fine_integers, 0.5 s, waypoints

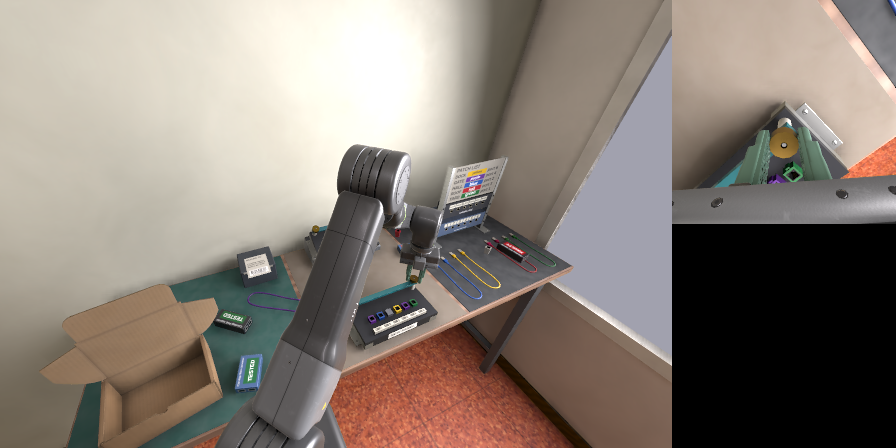R 380 -520 82, 0 0 -100, -62 -78 0, 27. Base. Camera -87 -38 731, 75 -33 -57, -40 -92 0
38001,-52043,8190,-29644,10305,-7,2651,0,0,0

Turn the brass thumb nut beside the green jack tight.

37932,-52072,8229,-29655,10249,12,4151,-6,-3,2
